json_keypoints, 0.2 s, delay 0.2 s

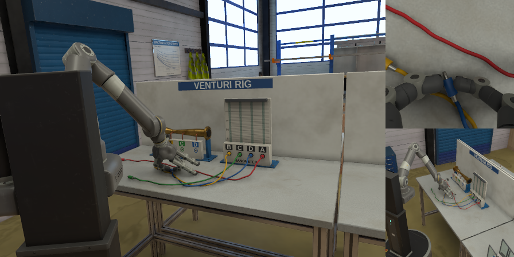R 528 -256 7, 42 -21 -88, -35 -93 6, 13, tips 0 -21 158, 30 123 158, 0 15 160, -30 125 156. Base. Camera -824 -316 479, 98 -4 -20, -5 -100 -6
{"arm": {"points": [476.7, -230.5, 113.0, 533.3, -240.7, 6.4, 521.8, -271.4, 8.3], "thumb": [0.0, -20.9, 158.1], "index": [30.3, 123.4, 158.2], "middle": [0.0, 15.2, 160.4], "ring": [-30.3, 125.1, 156.5]}, "base": [0.0, 0.0, 0.000]}

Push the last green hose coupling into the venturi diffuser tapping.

{"arm": {"points": [476.1, -231.1, 110.0, 530.2, -247.6, 3.7, 523.3, -266.3, 5.0], "thumb": [0.0, -2.0, 147.5], "index": [30.3, 113.7, 165.9], "middle": [0.0, -13.2, 142.2], "ring": [-30.3, 118.0, 162.5]}}
